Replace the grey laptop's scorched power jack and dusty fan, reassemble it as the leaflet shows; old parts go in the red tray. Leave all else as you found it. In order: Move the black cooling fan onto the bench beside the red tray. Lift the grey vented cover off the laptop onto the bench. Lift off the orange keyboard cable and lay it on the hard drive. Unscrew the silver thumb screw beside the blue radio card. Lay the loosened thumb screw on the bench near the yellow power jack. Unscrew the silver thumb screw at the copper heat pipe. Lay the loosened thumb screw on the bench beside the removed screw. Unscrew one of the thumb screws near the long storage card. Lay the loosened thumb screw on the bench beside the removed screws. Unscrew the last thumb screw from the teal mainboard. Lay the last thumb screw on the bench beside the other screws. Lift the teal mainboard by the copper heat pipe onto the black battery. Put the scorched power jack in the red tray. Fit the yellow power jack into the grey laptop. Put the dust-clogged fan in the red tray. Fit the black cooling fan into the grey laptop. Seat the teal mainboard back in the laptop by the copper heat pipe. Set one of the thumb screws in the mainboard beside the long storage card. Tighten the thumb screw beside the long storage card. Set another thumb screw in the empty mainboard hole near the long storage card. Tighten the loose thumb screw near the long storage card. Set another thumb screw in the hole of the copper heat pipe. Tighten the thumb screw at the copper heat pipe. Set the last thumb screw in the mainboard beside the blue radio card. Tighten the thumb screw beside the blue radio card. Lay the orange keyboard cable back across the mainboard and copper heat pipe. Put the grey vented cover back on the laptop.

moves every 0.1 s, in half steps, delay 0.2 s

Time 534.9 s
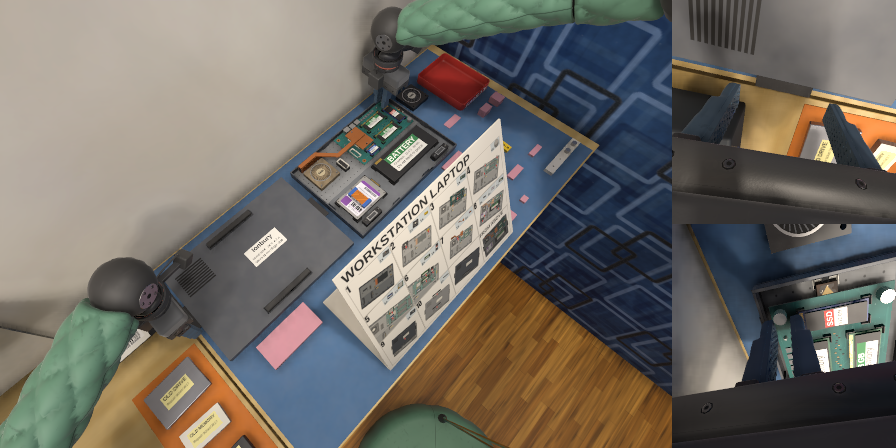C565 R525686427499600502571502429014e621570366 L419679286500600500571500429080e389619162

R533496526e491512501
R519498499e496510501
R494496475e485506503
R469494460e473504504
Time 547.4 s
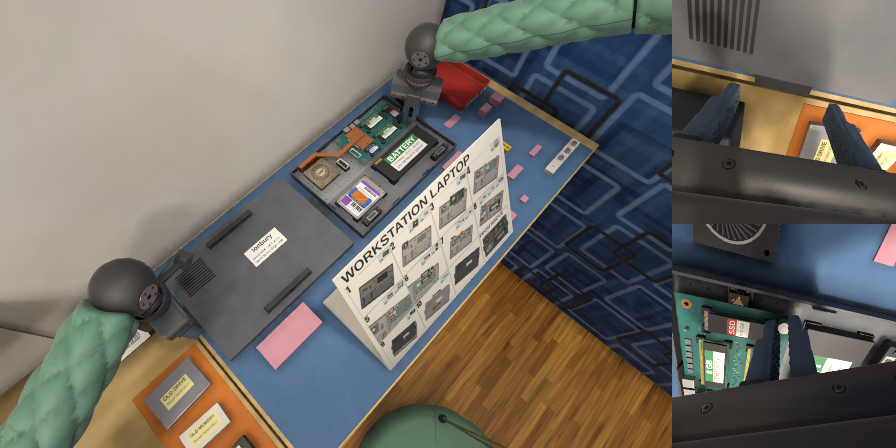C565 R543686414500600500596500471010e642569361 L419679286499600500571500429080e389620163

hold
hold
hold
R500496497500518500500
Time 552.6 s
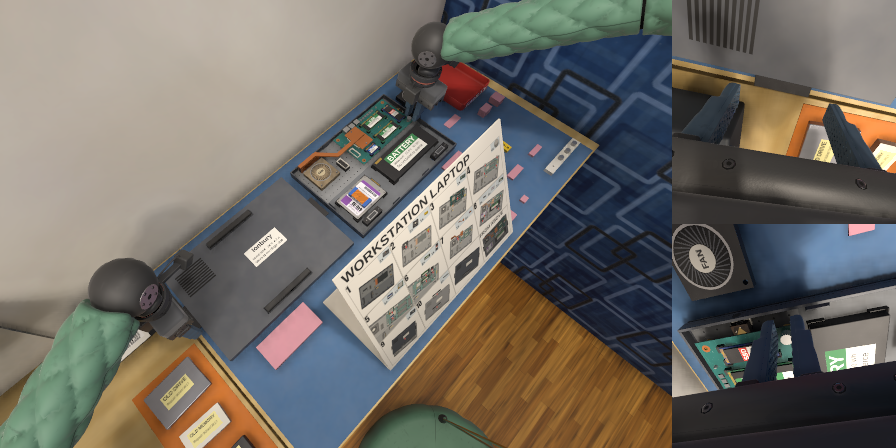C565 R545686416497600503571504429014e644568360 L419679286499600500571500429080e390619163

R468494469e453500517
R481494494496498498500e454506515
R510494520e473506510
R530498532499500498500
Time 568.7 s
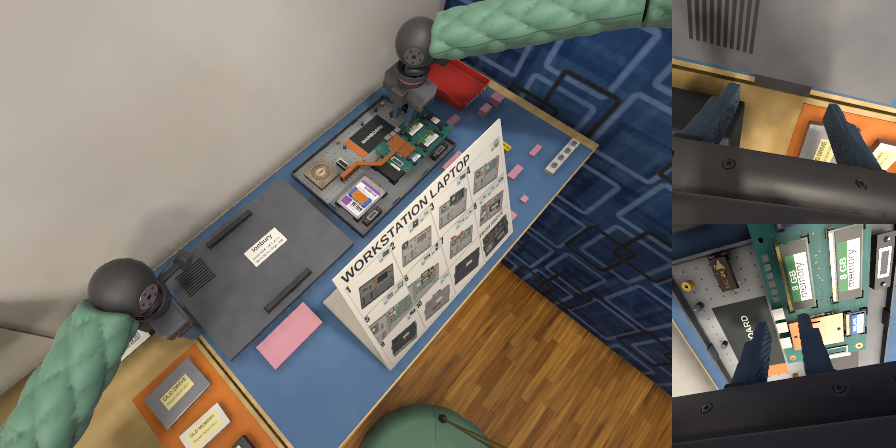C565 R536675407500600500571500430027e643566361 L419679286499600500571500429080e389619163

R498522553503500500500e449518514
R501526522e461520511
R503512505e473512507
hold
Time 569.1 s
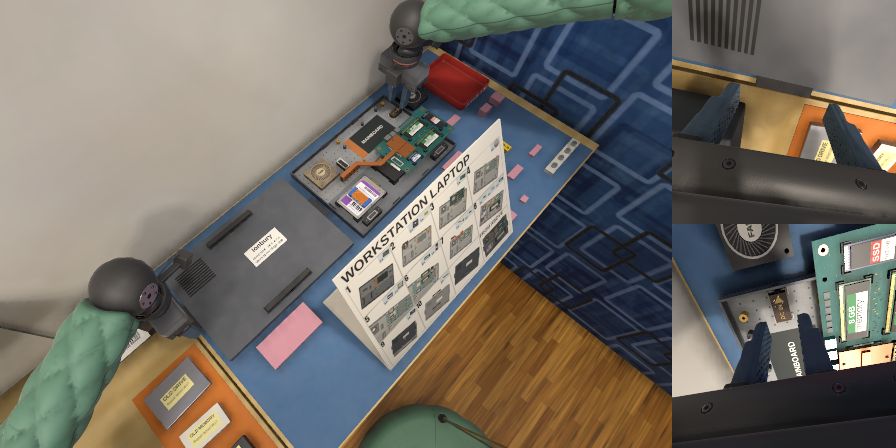C565 R535679422500600500571500429027e635567364 L419679286500600500571500429080e389620163

hold
hold
R498518497
R498538497
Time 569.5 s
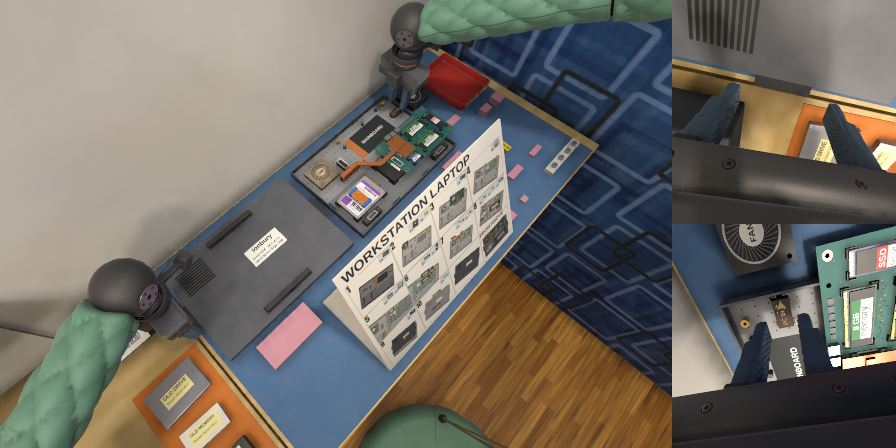C565 R535680422500600500571500429027e634567364 L419679286499600500571500429080e389619163

R499540496
R500528497
R500512497
hold
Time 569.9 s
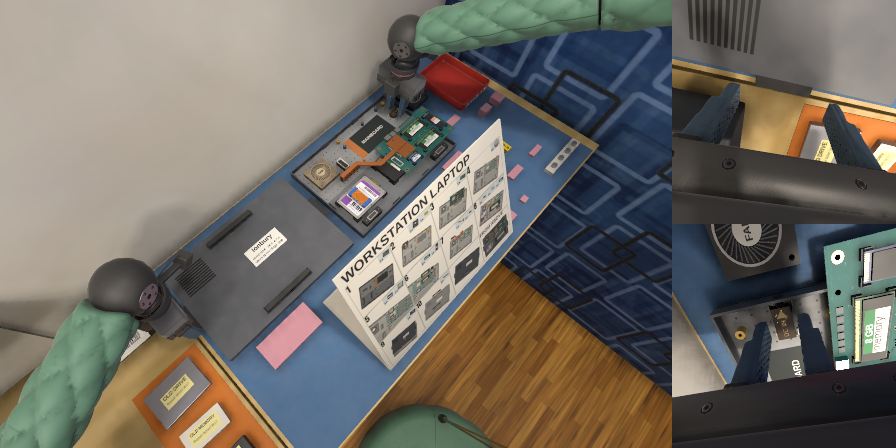C565 R535688422500600500571500430027e631570364 L419679286500600500571500429080e389620163

hold
R502494496500500500473
hold
hold
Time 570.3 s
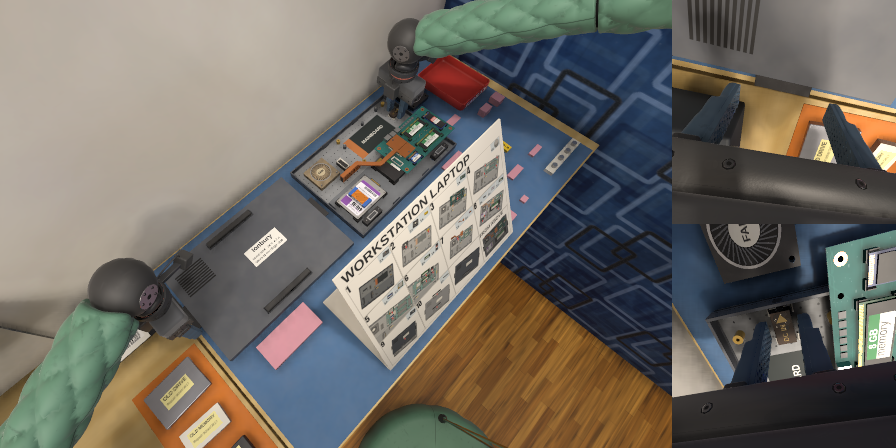C565 R535689422500600500571500430027e631571364 L419679286499600500571500429080e389619163

hold
hold
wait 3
R500482497
R502466499
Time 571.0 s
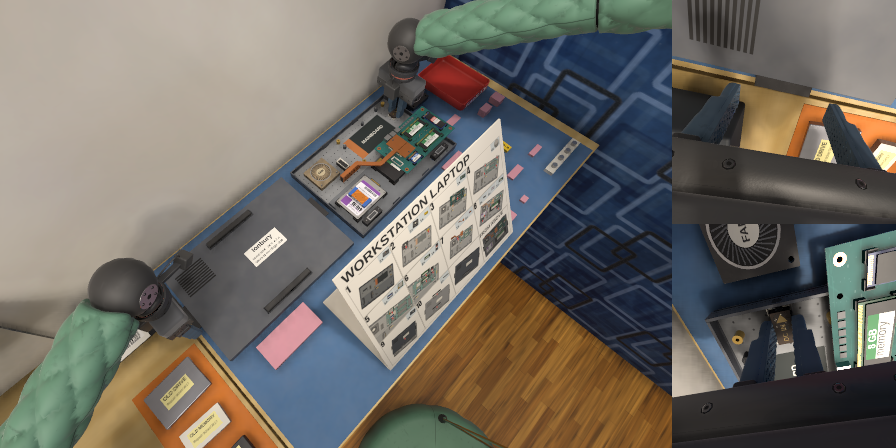C565 R535689422500600500571500430016e631571364 L419679286499600500571500429080e389620163

R511442502e500482500 Le504504512
R526430506
R555444515
R585470526
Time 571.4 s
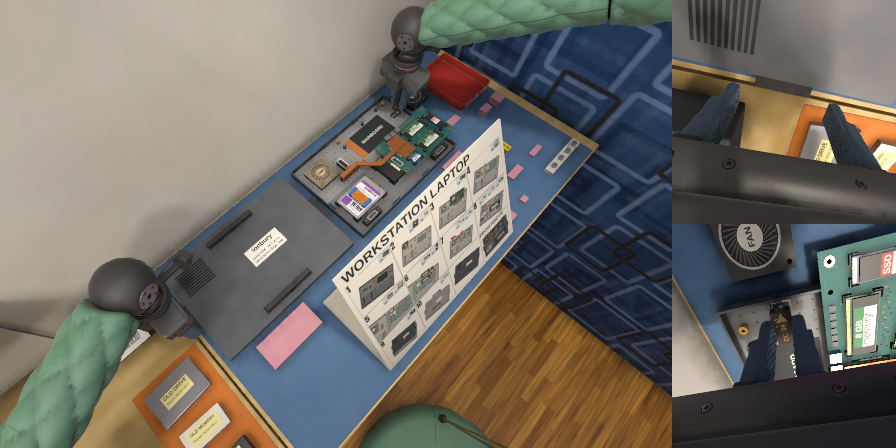C565 R537681423500600500571500430016e634568364 L419679286500600500571500429080e389620163

R597488529e540504486
R601494531e537502486
R602496533e536506484
R601496531e531508488
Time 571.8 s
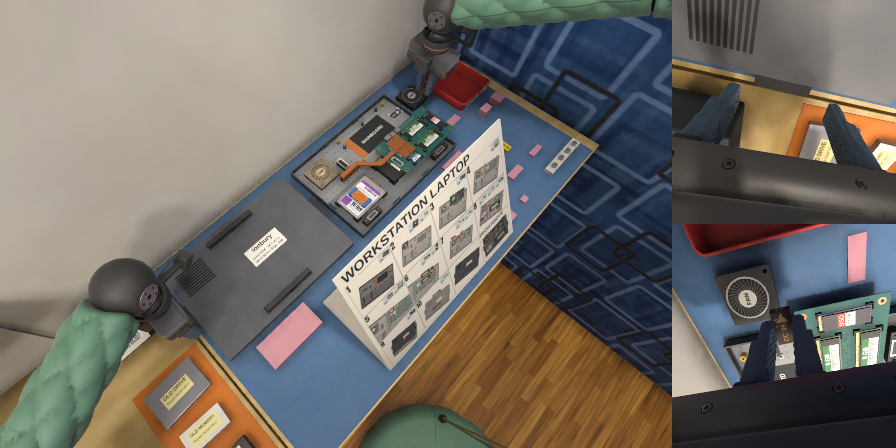C565 R555675429500600500571500430016e646567360 L419679286499600500571500429080e389620163

R601496531e528504487
R595498530
R573512524
R545530512
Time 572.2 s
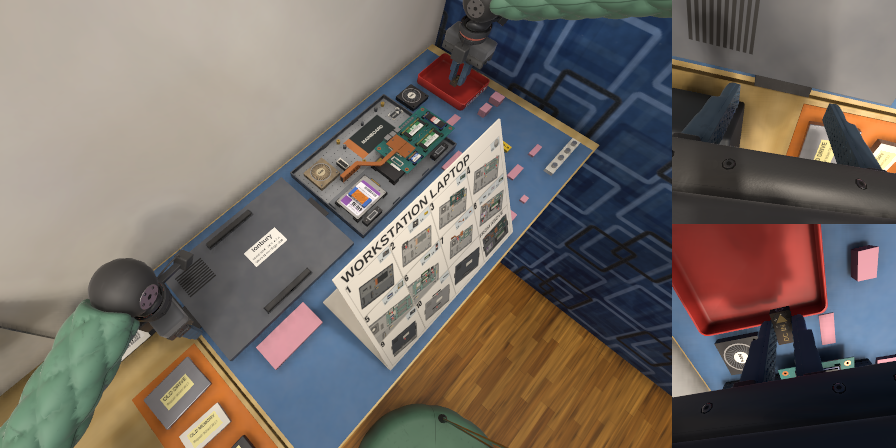C565 R576676437500600500571500430016e658567355 L419679286499600500571500429080e389620163

R520522503
hold
hold
hold
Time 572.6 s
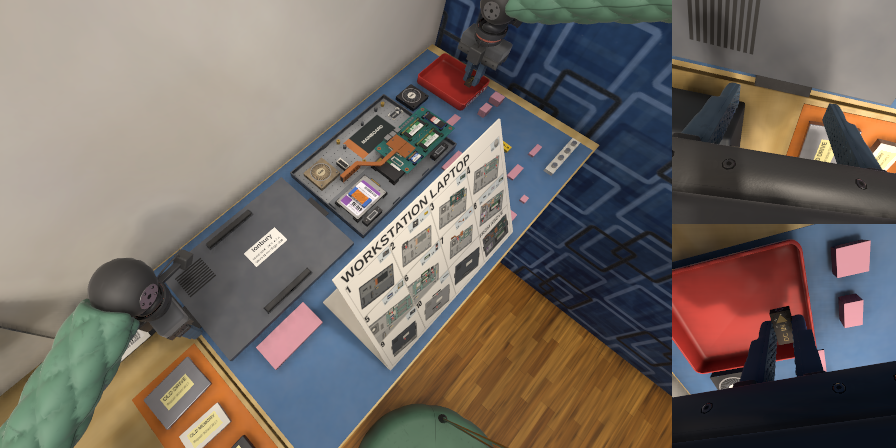C565 R585681440500600500571500430016e661569353 L419679286499600500571500429080e389620163

R500524500500502500500
R498550504
R497548502
R500532500
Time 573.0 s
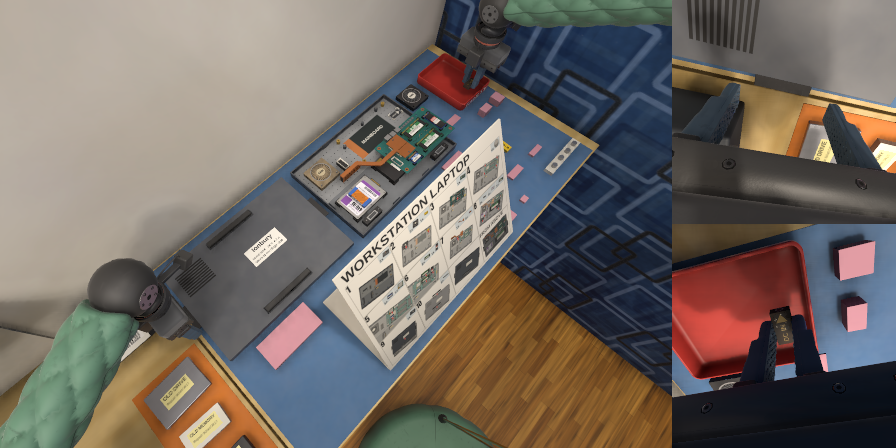C565 R585683440500600500571500429016e660570354 L419679286499600500571500429080e389620163

R500512497501500502500
hold
R501496494
hold
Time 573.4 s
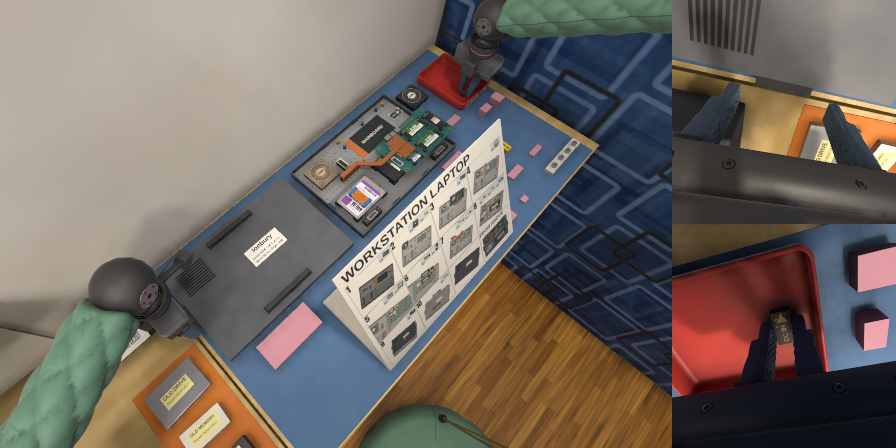C565 R585691441500600500570500429016e656572355 L419679286500600500571500429080e389620163

R500496497500500500510
hold
hold
hold
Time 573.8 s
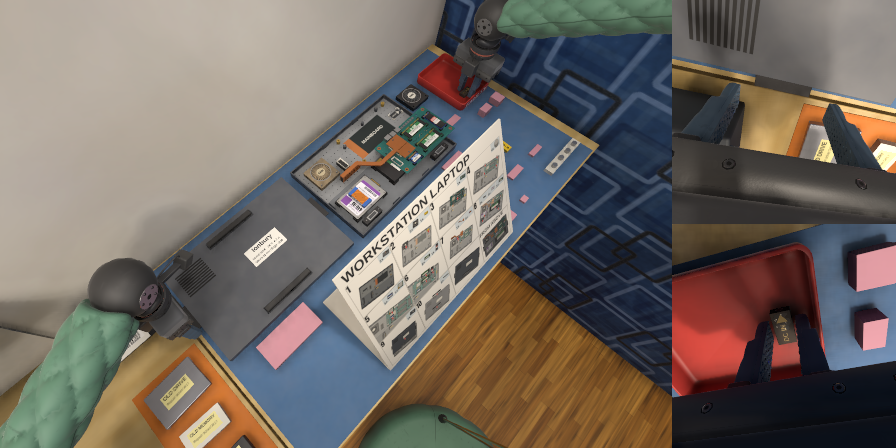C565 R585691441499600500570500429026e657572355 L419679286499600500571500429080e389620163

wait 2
R499494496
R500492497
R500486497
R500468497e486492508
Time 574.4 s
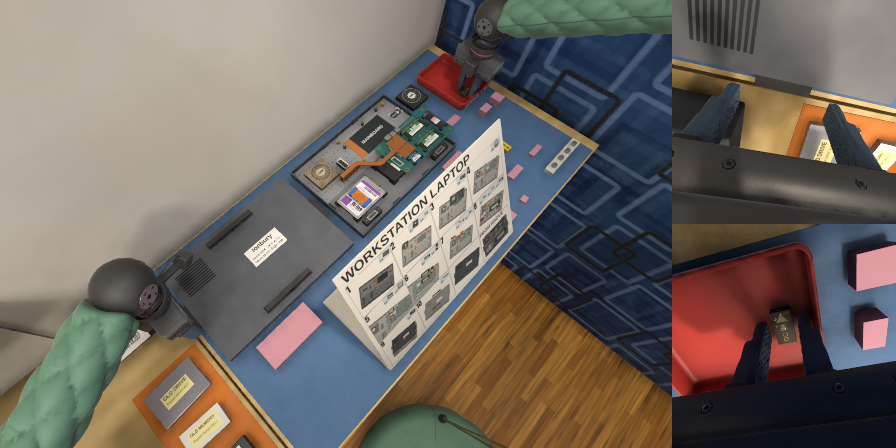C565 R585691441499600500570500429026e657572355 L419679286499600500571500429080e389620163

R501448494
R506432484
R511430470500494500500
R512450465500474500500
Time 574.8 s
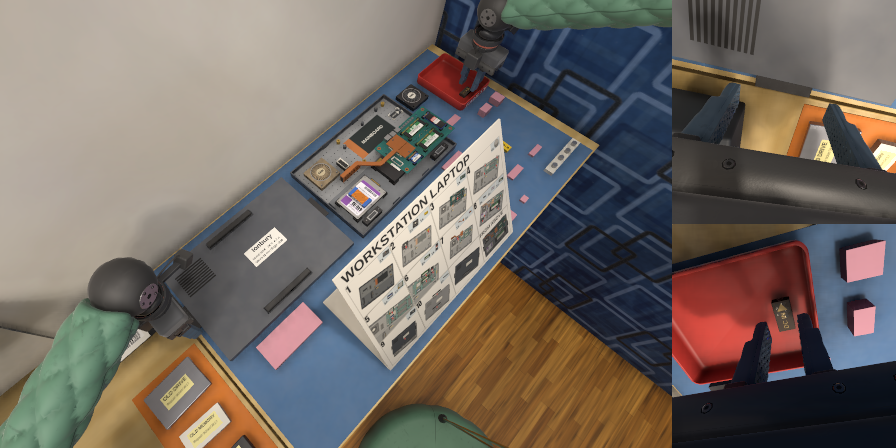C565 R585683440499600500570500429026e659570354 L419679286500600500571500429080e389620163

R512480465499454498500
R516494457499446498500
R519496447500446500500
R523498442500446500500
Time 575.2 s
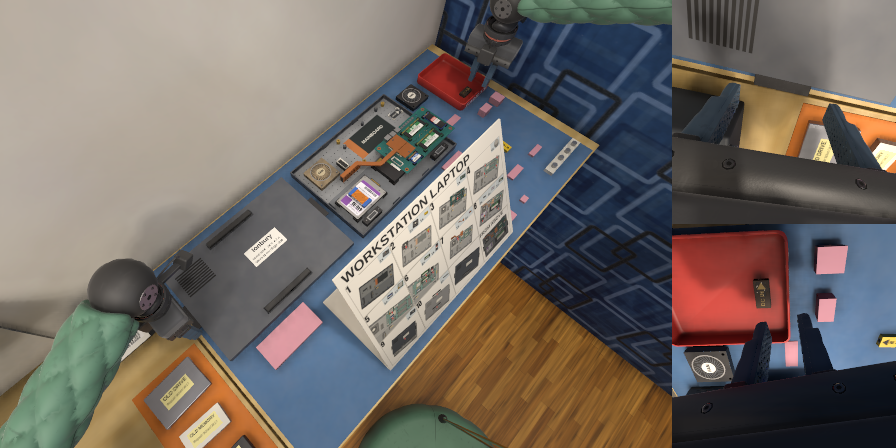C565 R588675433500600500585500448026e668568349 L419679286499600500571500429080e389620163

R522496438500444500500
R522496438500446500500
R522496438500446500500
R520496439500444500500
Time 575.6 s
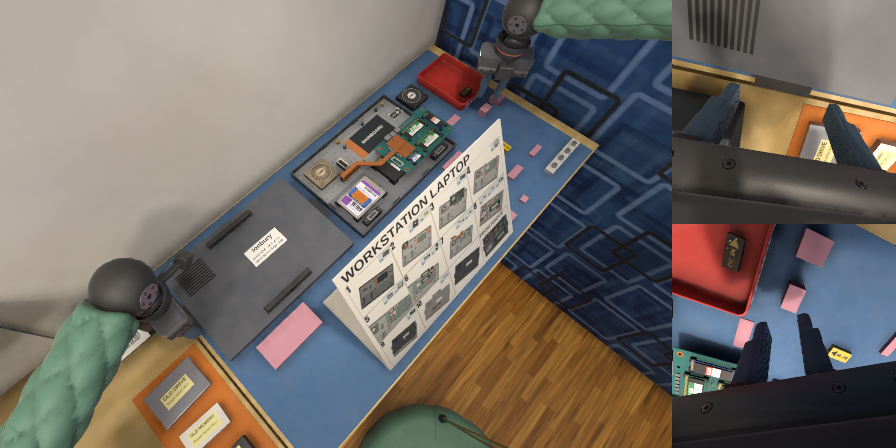C565 R592676423500600500598500482026e678569343 L419679286499600500571500429080e389620163

R520496442500446500500
R521498440498446501500
R521496440498446501500
R519496447500444500500
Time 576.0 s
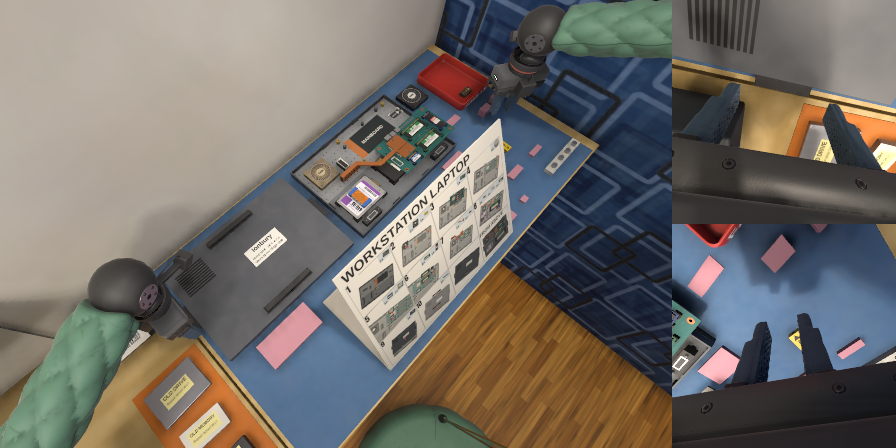C565 R597675408500600500596500528026e687570335 L419679286500600500571500429080e389620163

R516500454500448500500
R513516463500466500500
R509530471500484500500
R504522482499494498500
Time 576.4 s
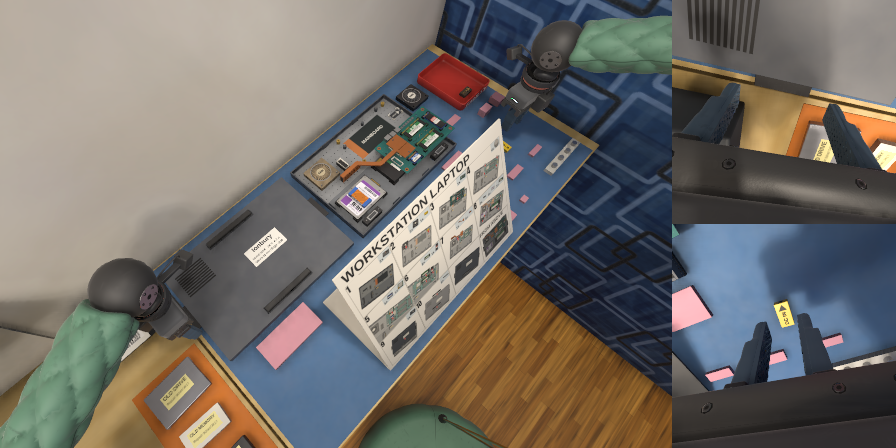C565 R601676399500600500580501560026e694570329 L419679286499600500571500429080e389620163

hold
hold
hold
R500510497
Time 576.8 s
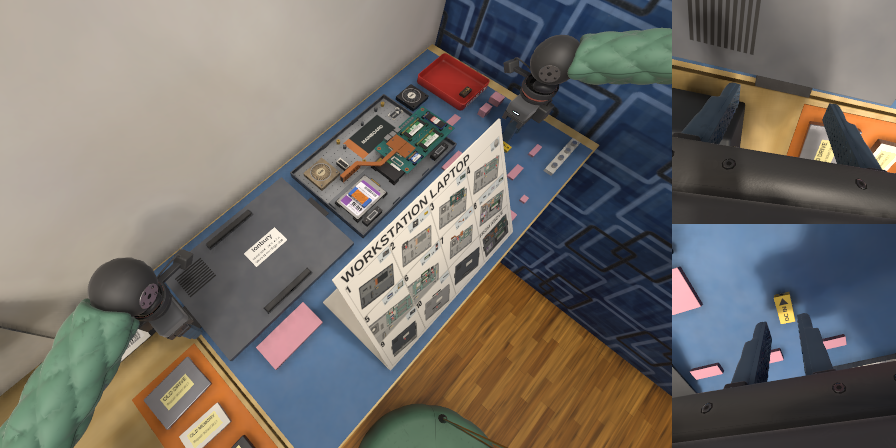C565 R602681395500600499575500566026e695570328 L419679286500600500571500429080e390620163

R502526496
R502534496
R500532497503502500500
R502530496
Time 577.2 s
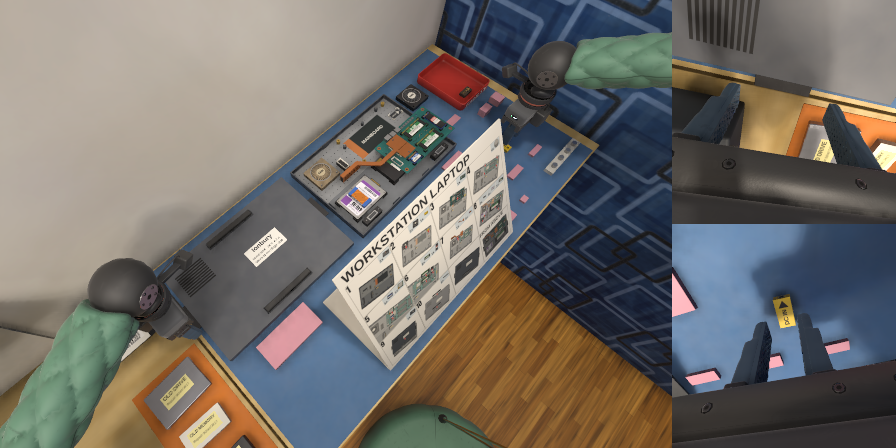C565 R602685395500600499575500566026e694570329 L419679286499600500571500429080e389620163

R502522496
R500510497
hold
hold
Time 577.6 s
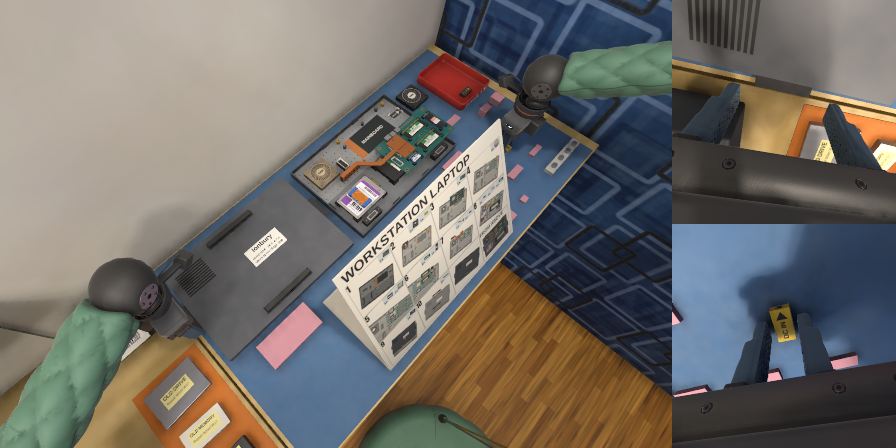C565 R603691395500600500576500565026e692571331 L419679286499600500571500429080e389620163

R500496497500500500473
hold
hold
hold
hold
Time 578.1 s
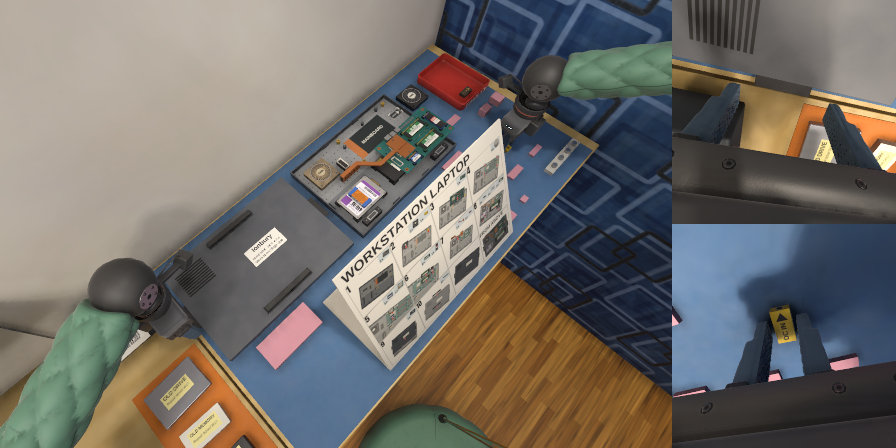C565 R603691395500600500576500565017e692571331 L419679286499600500571500429080e389620163

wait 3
R499484498
R498470497
R490446500
R483430504
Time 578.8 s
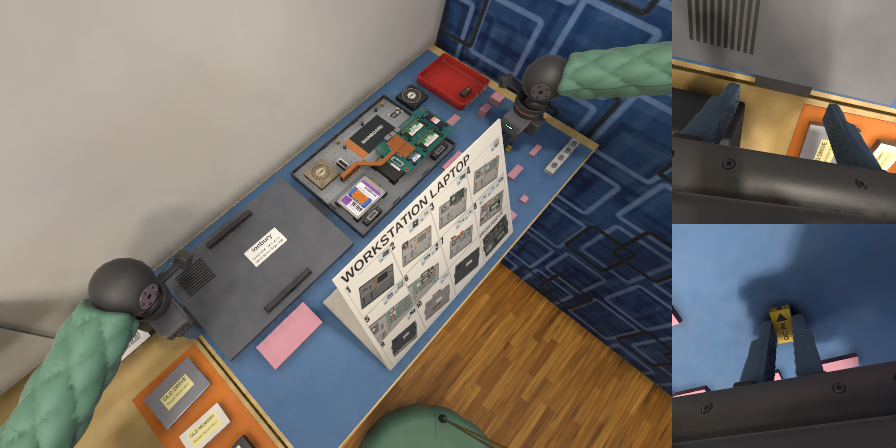C565 R603690395500600500576500565016e692571331 L419679286499600500571500429080e389620163

R474440509500510500500
R468464510500520500500
R465486513500528500500
R462492515500534500500
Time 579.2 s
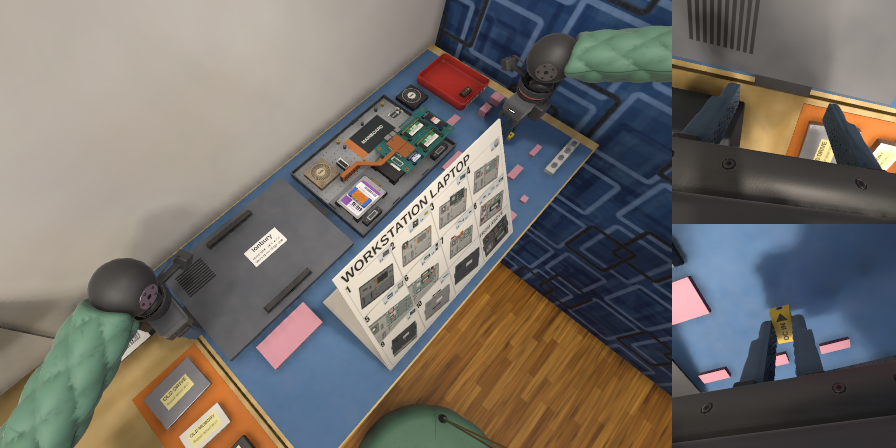C565 R599679396500600500578500563016e693570330 L419679286499600500571500429080e389620163

R454494515500534500500
R448496517500534500500
R442496519502536499500
R444496521503536500500
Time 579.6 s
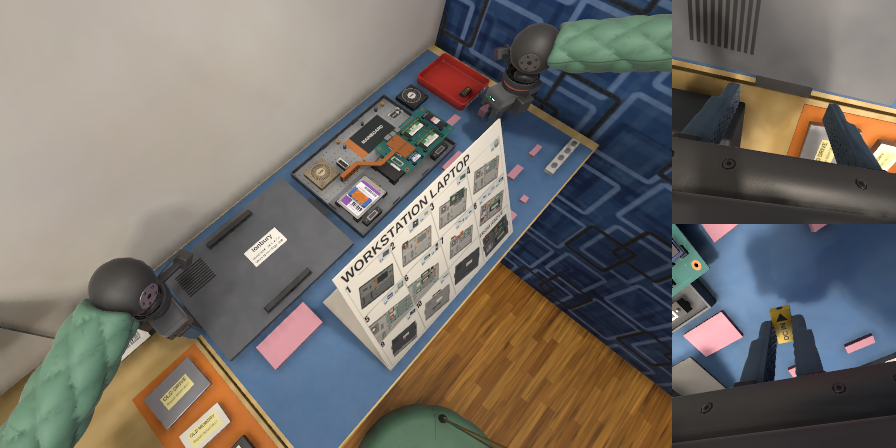C565 R590677400500600500590500543016e687570335 L419679286500600500571500429080e389620163

R444494521501536502500
R446494521500536500500e438502544
R444496521500536500500e432500546
R444496521503536500500e433502543
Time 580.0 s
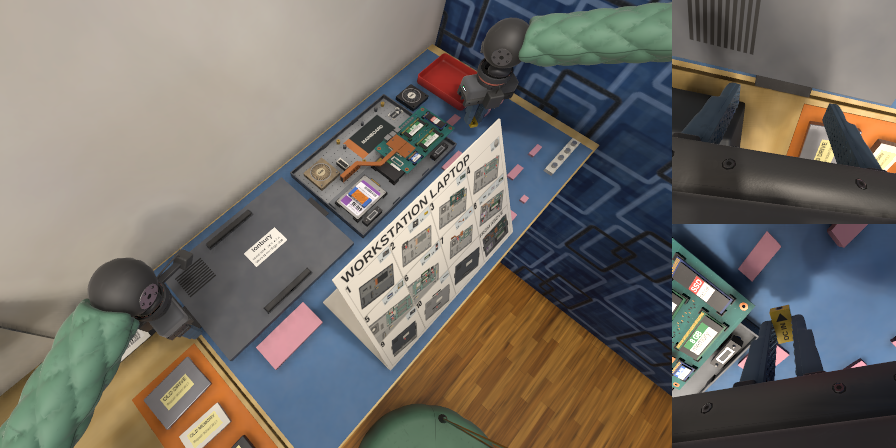C565 R578677405500600500599500517016e677571343 L419679286499600500571500429080e389620163

R445496520503534500500e435506539
R444494521501536502500e432506539
R445496520500536500500e429506538
R445496520500536500500e428508537
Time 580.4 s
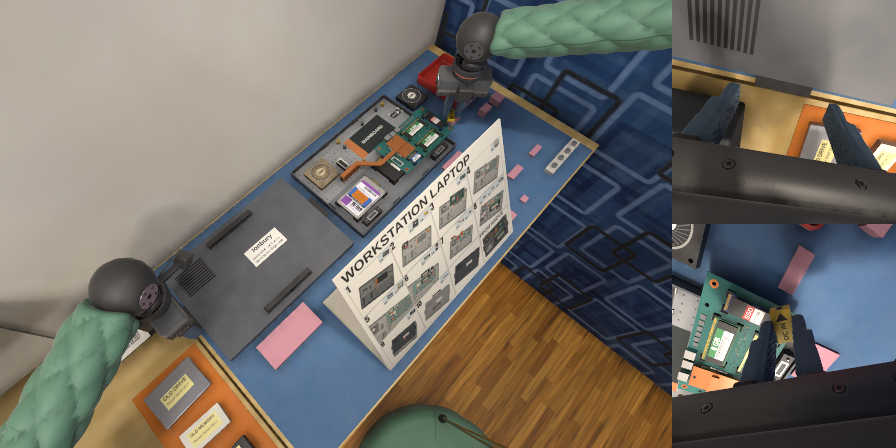C565 R565677410500600501599500489016e666571350 L419679286499600500571500429080e390620163

R445496520502534499500e428508534
R445496520503536500500e432506532
R445496520501536502500
R445494520500536500500
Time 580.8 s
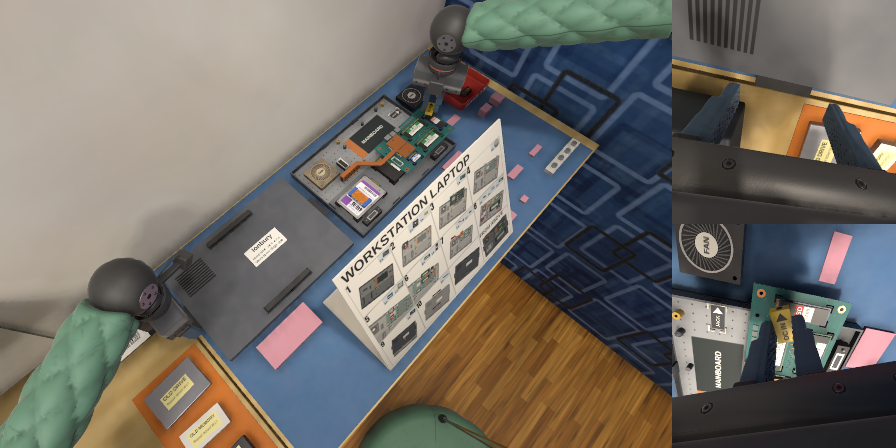C565 R555677414501600500594499466016e654571356 L419679286499600500571500429080e390619163

R457494516500534500500
R468502510502532499500
R471508508501524502500
R471518508501514502500
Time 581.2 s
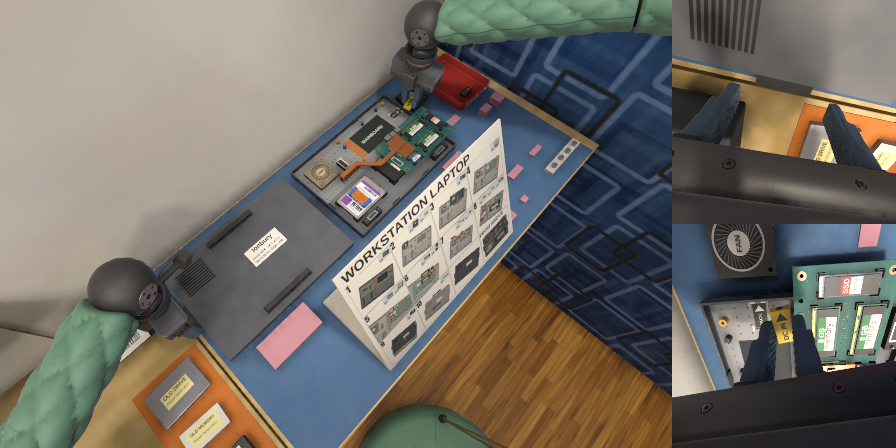C565 R542677419501600501580499439016e644572361 L419679286500600500571500429080e389620163

R477534506500506500500
R485544503e446520514
R494532499
hold
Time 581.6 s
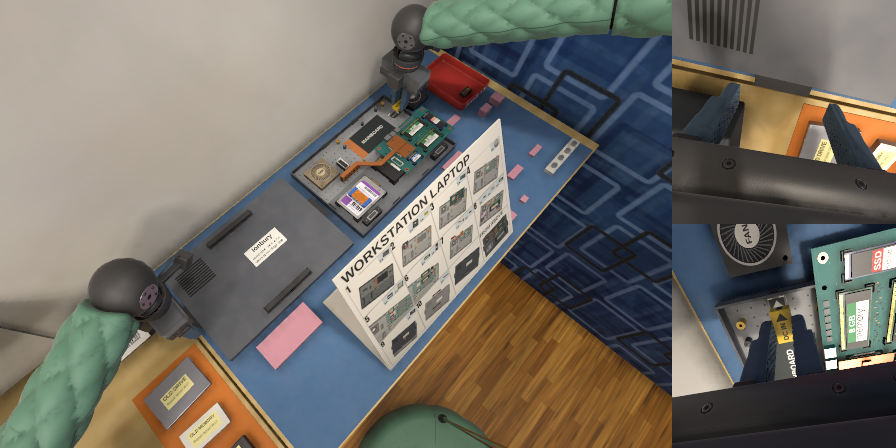C565 R536682422501600501571500430016e636575363 L419679286499600500571500429080e389620163

hold
hold
R500500497
R499508498
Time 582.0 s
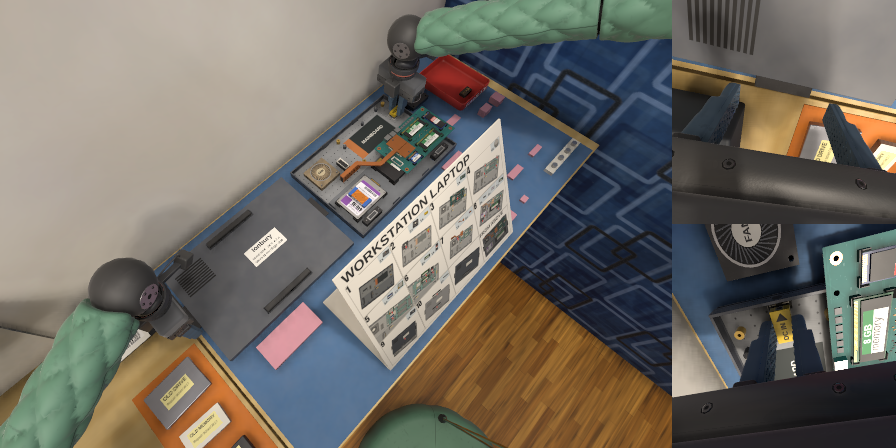C565 R535687422501600501571500430016e634576363 L419679286499600500571500429080e389620163

R499512498502500499500
R500510497
hold
hold
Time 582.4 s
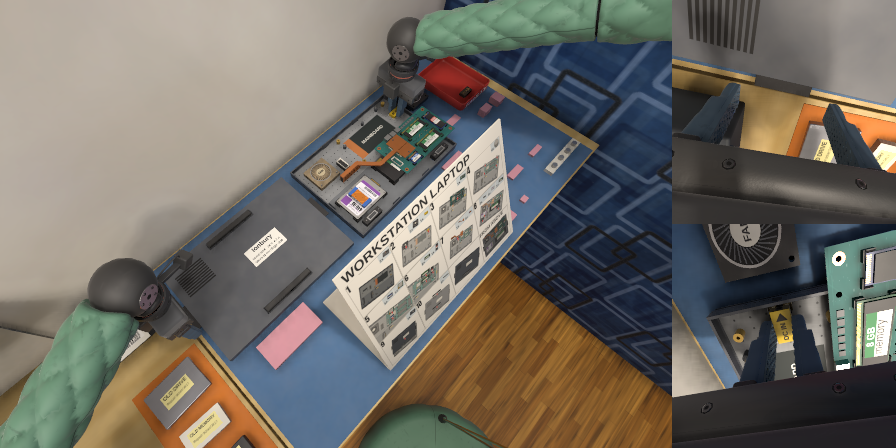C565 R535689422501600501571500430016e633576363 L419679286499600500571500429080e389620163

R500498497
R500492497
R500486497
R500480497
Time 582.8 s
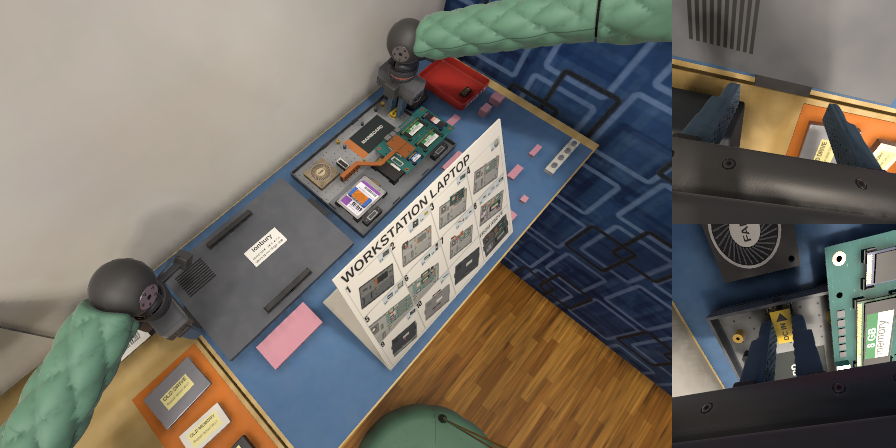C565 R535689422501600501571500430016e633577363 L419679286499600500571500429080e390620163

hold
hold
hold
hold
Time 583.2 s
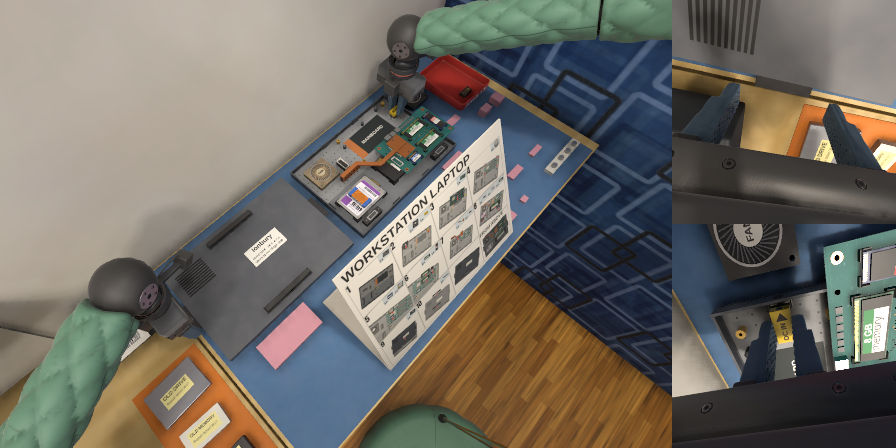C565 R535687422501600501571500430016e634576363 L419679286499600500571500429080e389620163

hold
hold
R500502497
R500508497
R499510496
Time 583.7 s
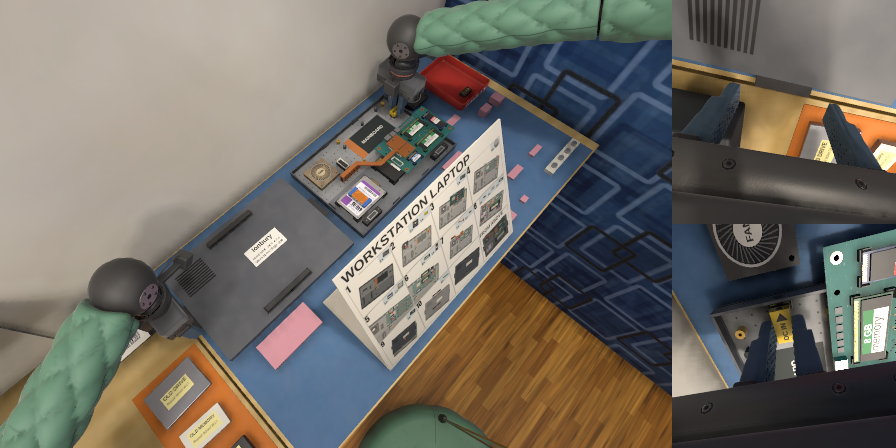C565 R535687422501600501571500430016e634576363 L419679286499600500571500429080e389620163

R500508497
R500506497
hold
hold
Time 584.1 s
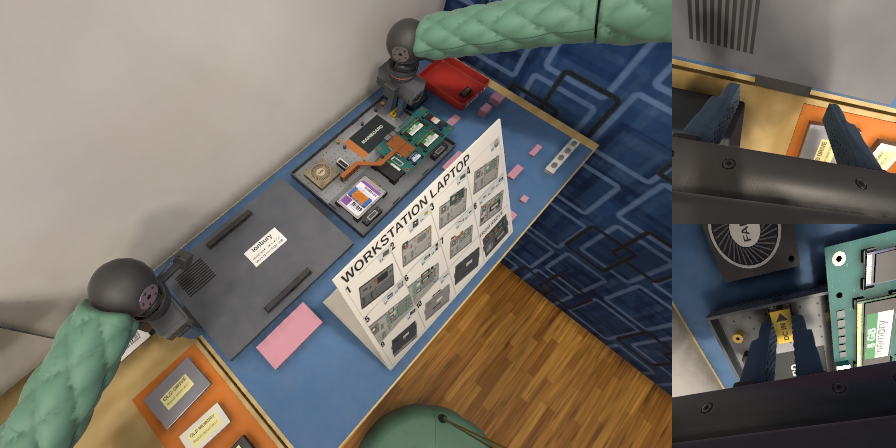C565 R535689422501600501571500430016e633577363 L419679286499600500571500429080e389620163

R500500497500500500510
R500496497
hold
R500492497
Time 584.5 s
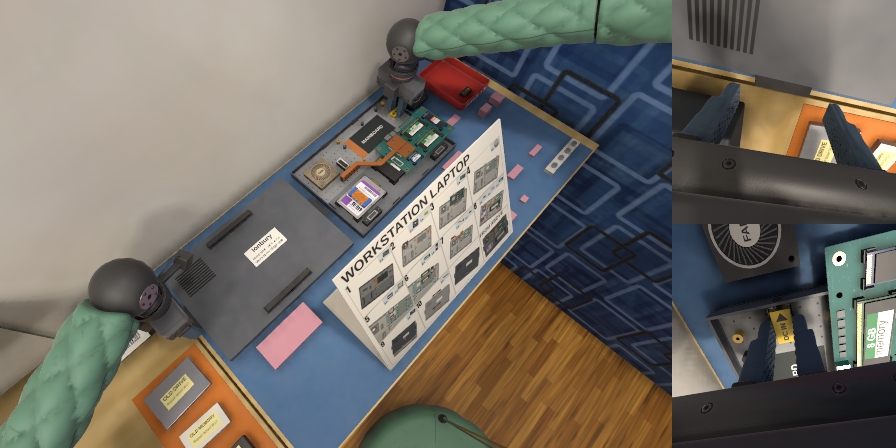C565 R535689422501600501571500430026e633577363 L419679286499600500571500429080e390620163

R500488497
R499486496
R499476496
R499462496500500500540
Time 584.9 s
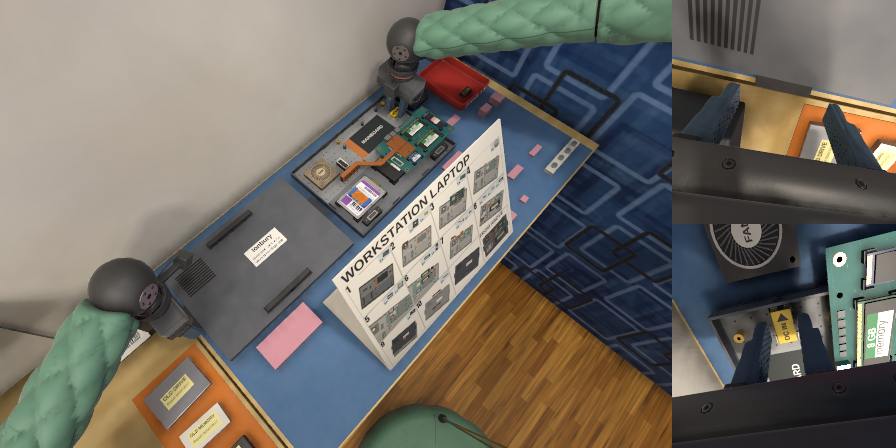C565 R535688422501600501571500430026e634577363 L419679286499600500571500429080e389620163

R488444487500500500540e486482505
R473434473500500500540
R450452450500500500524
R434482432
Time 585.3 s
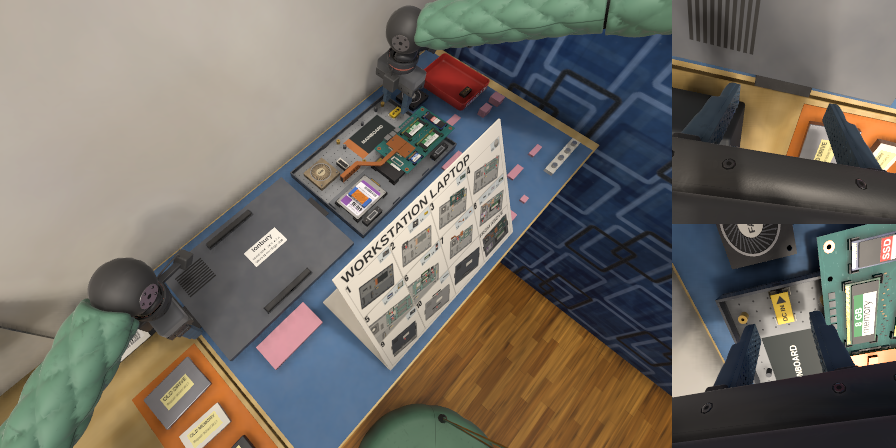C565 R533679420501600501571500430059e635574363 L419679286499600500571500429080e390619163

R420494422e442504515
R420498422e433502516
R421496424498500501500e436504514
R421496421e429506514
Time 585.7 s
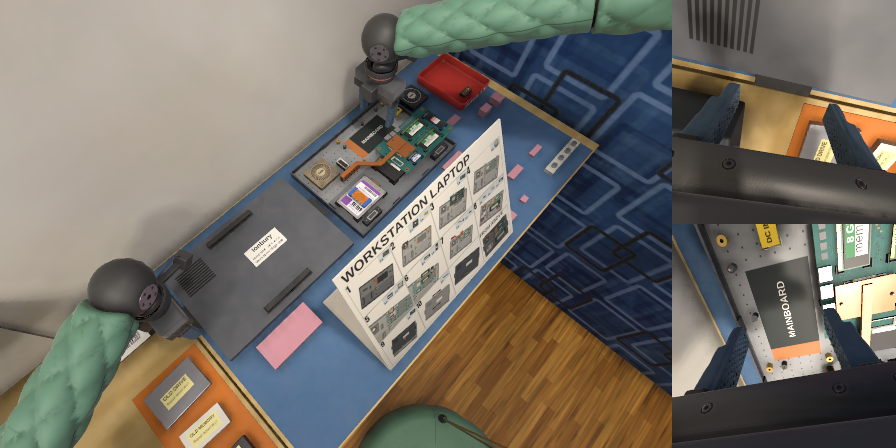C565 R518676406501600501571500430072e630572365 L419679286500600500571500429080e390619163

R421496421
R421494421
R423496423
R425502426498500501500e421510507
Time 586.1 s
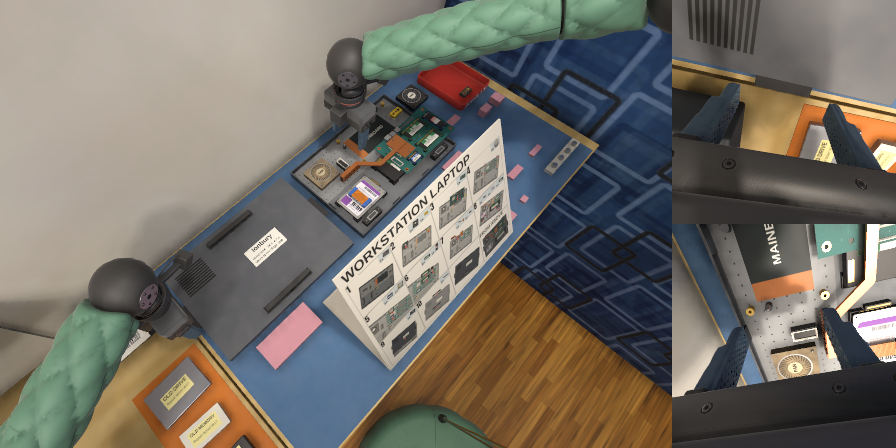C565 R501675390501600501571500430072e619572367 L419679286499600500571500429080e389620163

R443516445
R466528466
R486524483
hold
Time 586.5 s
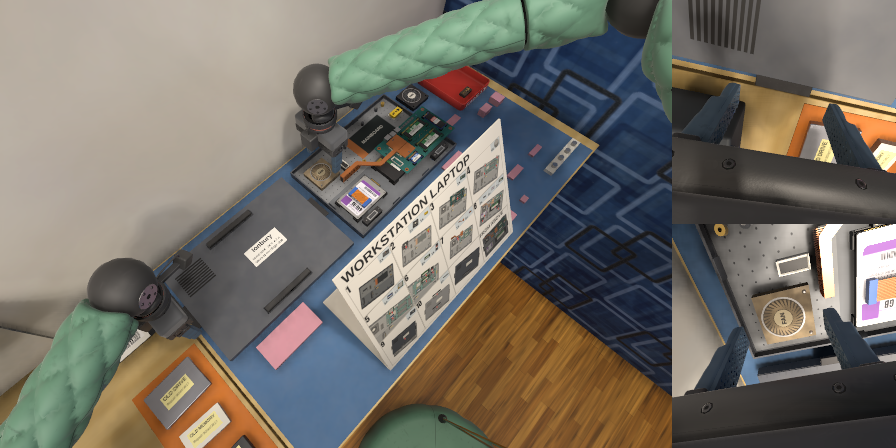C565 R488677377500600500571500430072e606573368 L419679286500600500571500429080e389619163

R502496496
R502496496
hold
hold
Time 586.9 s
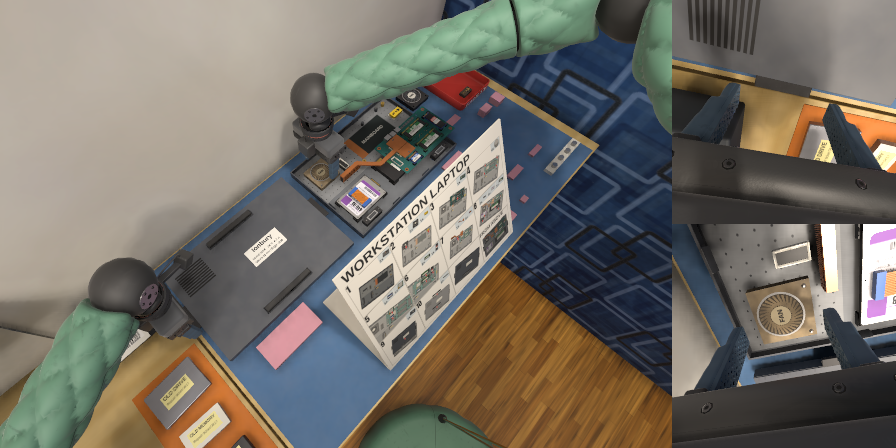C565 R486680375500600500571500430072e603575368 L419679286499600500571500429080e389620163

hold
R499498498
hold
hold
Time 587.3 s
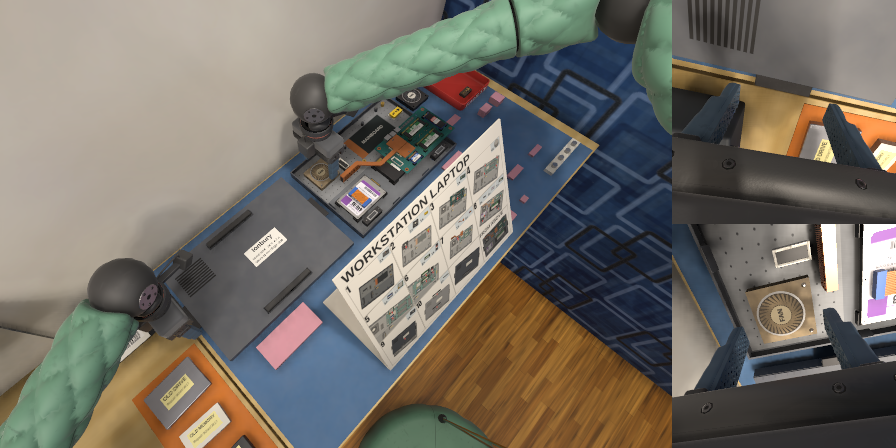C565 R486680375500600500571500430072e603575368 L419679286500600500571500429080e389620163

hold
R500520497501502502500
R500540497
R501540494e470524499
R500526497
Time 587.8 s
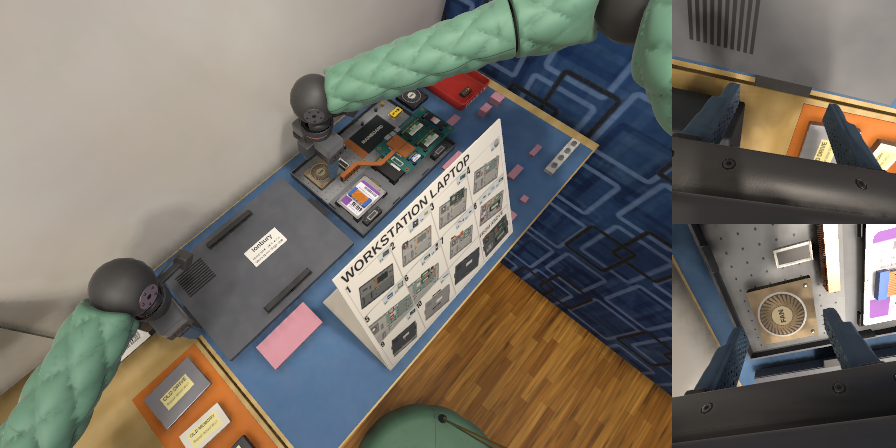C565 R486681375500600500571500430072e603576368 L419679286499600500571500429080e389620163

R502512499
hold
R500496497
R500496497500500500479
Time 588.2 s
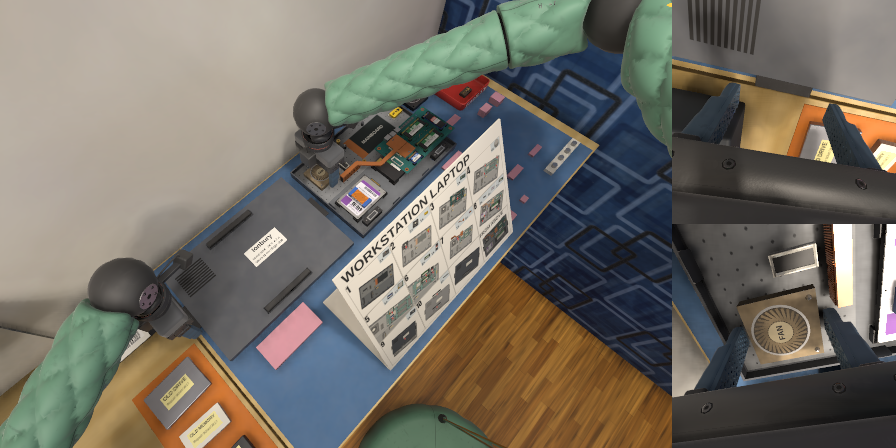C565 R486689375500600500571500429072e601579368 L419679286500600500571500429080e389620163

hold
hold
hold
hold
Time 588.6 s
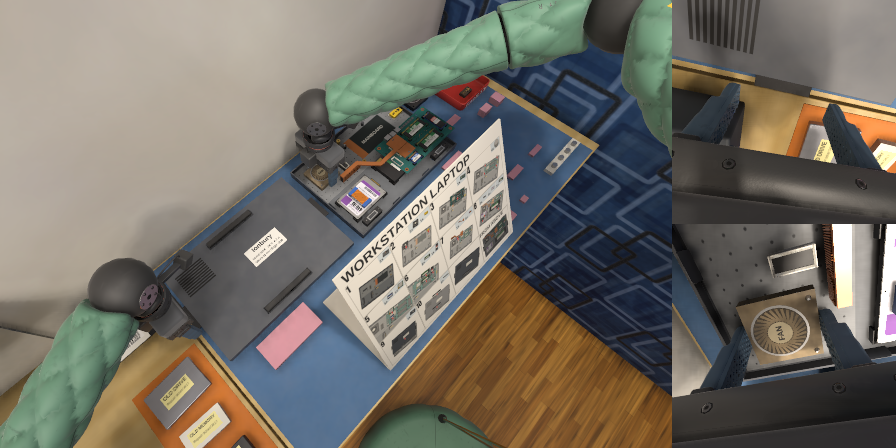C565 R486690375500600500571500429065e601579368 L419679286499600500571500429080e389620163

hold
R500484497
R500472497
R500468497
R502466499
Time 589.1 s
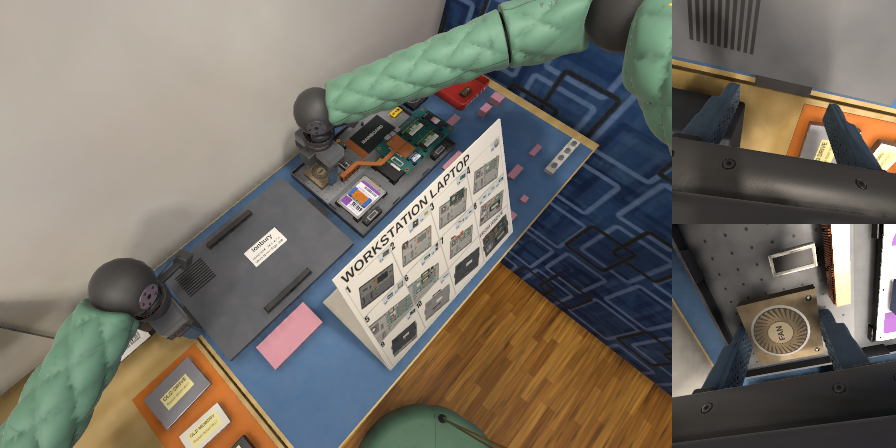C565 R486688375500600500571500429062e602579368 L419679286500600500571500429080e389620163

R514454510
R532444524e520478500
R555458546e536480499
R574482562e544496496
